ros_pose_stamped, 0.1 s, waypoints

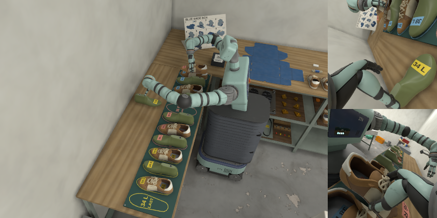R 401 -157 119, -30 0 -96, -1 100 0, 60, tips 13 6 105, 18 78 107, 3 78 106. L 666 216 117, 34 2 -94, -4 100 0, 81, tips 13 9 104, 18 -87 104, 4 -87 105. Base. Camera 153 1510 1348, 20 -67 -72, -96 -29 1
right_pose: {position: {x: 0.4013, y: -0.1565, z: 0.1186}, orientation: {x: 0.005, y: -0.989, z: 0.001, w: 0.149}}
right_gripper: {position: 0.0597}
right_thumb: {thumb_x: 0.0131, thumb_y: 0.0057, thumb_z: 0.1047}
right_index: {index_x: 0.0179, index_y: 0.0777, index_z: 0.1066}
right_middle: {middle_x: 0.0030, middle_y: 0.0783, middle_z: 0.1056}
left_pose: {position: {x: 0.6663, y: 0.2161, z: 0.1167}, orientation: {x: -0.021, y: 0.985, z: 0.005, w: 0.172}}
left_gripper: {position: 0.0806}
left_thumb: {thumb_x: 0.0125, thumb_y: 0.0086, thumb_z: 0.1038}
left_index: {index_x: 0.0179, index_y: -0.0872, index_z: 0.1044}
left_middle: {middle_x: 0.0036, middle_y: -0.0872, middle_z: 0.1054}
base: {forward: 0.0000, left: 0.0000, turn_left: 0.000}

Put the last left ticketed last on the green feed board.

right_pose: {position: {x: 0.4012, y: -0.1573, z: 0.1188}, orientation: {x: 0.005, y: -0.989, z: 0.001, w: 0.149}}
right_gripper: {position: 0.0447}
right_thumb: {thumb_x: 0.0130, thumb_y: 0.0112, thumb_z: 0.1047}
right_index: {index_x: 0.0180, index_y: 0.0770, index_z: 0.1068}
right_middle: {middle_x: 0.0031, middle_y: 0.0748, middle_z: 0.1052}
left_pose: {position: {x: 0.6714, y: 0.2159, z: 0.0932}, orientation: {x: -0.017, y: 0.986, z: 0.006, w: 0.167}}
left_gripper: {position: 0.0792}
left_thumb: {thumb_x: 0.0125, thumb_y: 0.0066, thumb_z: 0.1048}
left_index: {index_x: 0.0179, index_y: -0.0852, index_z: 0.1054}
left_middle: {middle_x: 0.0036, middle_y: -0.0852, middle_z: 0.1054}
base: {forward: 0.0000, left: -0.0006, turn_left: 0.000}
